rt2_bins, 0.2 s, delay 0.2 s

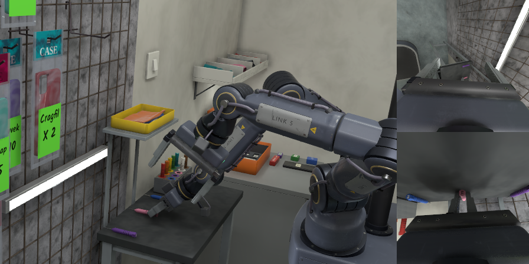R 593 75 17, 71 5 -71, -8 100 0, 15. L 373 432 290, 50 -2 -87, 86 7 50, 110. Base. Camera -66 1416 713, 36 -89 -28, -91 -40 10

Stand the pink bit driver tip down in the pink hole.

0 123 126 142 137 129 119 227 128 128 128 128 128 128 0 128 128 128
